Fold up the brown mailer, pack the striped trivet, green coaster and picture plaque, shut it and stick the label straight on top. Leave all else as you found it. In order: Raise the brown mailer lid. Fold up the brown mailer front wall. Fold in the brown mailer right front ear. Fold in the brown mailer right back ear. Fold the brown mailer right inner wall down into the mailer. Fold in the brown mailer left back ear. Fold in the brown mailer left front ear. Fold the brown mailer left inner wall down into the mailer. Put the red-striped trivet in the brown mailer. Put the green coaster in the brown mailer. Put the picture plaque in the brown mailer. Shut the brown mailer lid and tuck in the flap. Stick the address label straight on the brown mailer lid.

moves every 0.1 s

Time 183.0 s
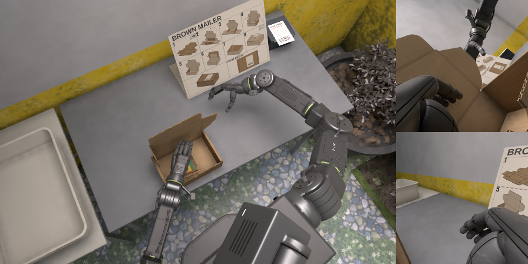C569 R526784387449567446423491563070t513498604i518580605m503581606r489581602l477579590e614742342 L497800341511573567473567431081t512508604i517414605m503410605r489410602l476412586e467774224

R465501483497506503500l499502499 Lt501506498
R471500480 Lt501507498
R476499479 L500503499
R485499485 Lt501507497
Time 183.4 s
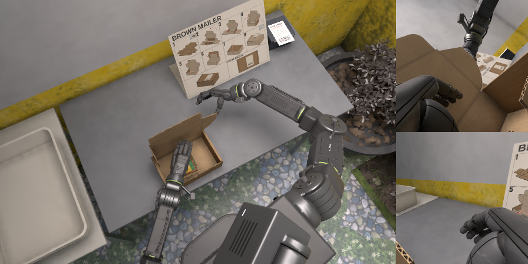C569 R515784381444564447427491567070t513498604i518580605m503581606r489581602l477579590e611745341 L497800341511573567474567431081t513509604i517414605m503410605r489410602l476412586e467774224

hold
Lt501508497
hold
Rt500499500
hold
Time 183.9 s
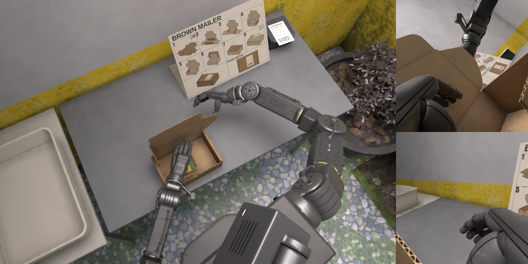C569 R513784379444564447427491567070t513498605i518580605m503581606r489581602l477579590e611745341 L497800341511573567474567431081t512509603i517413605m503410605r489410602l476412586e467774224

Lt502506498
R499500499 Lt504506498
Lt503506498
Rt500499500
Lt503507497
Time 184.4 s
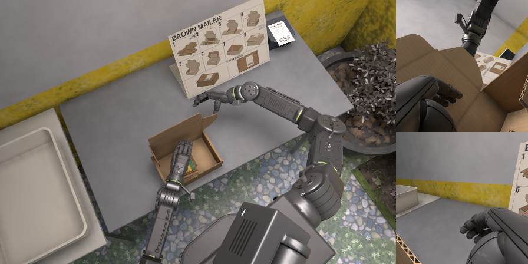C569 R513785379444564447427491567070t513498605i518580605m503581606r489581602l477579590e611745341 L497800341511573567473567431081t513509604i517413605m503410605r489410602l476412586e467774224

hold
Lt504508497
hold
L500504499
L500506499t503509496
hold
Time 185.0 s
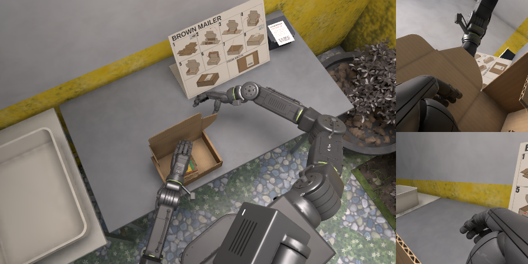C569 R513785379444564448427491567070t512498605i518580605m503581606r489581602l477579590e611745341 L497800341511573567473568431081t513509604i517413605m503410605r489410602l476412586e467774224

Lt502509496
hold
Rt500499499 Lt502510496
hold
Lt502511496
R504501490t500505500i500495500m500496500r500495500l500494501
R514503474t500507501 Lt503509496
